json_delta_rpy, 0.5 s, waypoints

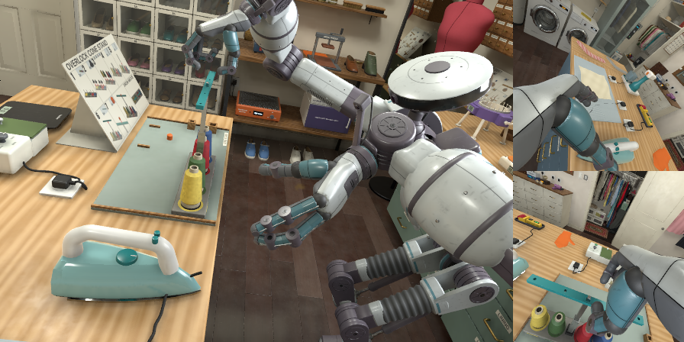R 754 -1 1226, 6 20 -98, 100 -6 5, 25, tips 24 26 133, 25 89 135, 9 54 92. L 602 434 1163, 89 -13 -43, -4 -97 22, 119, tips 21 14 152, 30 -130 154, 6 -130 154. Base. Camera 684 951 1523, -9 -85 -51, -98 0 18

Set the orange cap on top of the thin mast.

{"right": {"position": {"x": 0.9, "y": 0.4, "z": 6.0}, "rotation": {"roll": 0.1, "pitch": -0.1, "yaw": 0.0}, "grip": 0.24, "thumb": {"thumb_x": 0.5, "thumb_y": -3.5, "thumb_z": 5.4}, "index": {"index_x": 0.1, "index_y": 6.4, "index_z": 7.0}, "middle": {"middle_x": -0.5, "middle_y": 0.5, "middle_z": 8.3}}, "left": {"position": {"x": 0.7, "y": -0.2, "z": 0.3}}, "base": {"forward": -0.1, "left": 0.1, "turn_left": 0.0}}
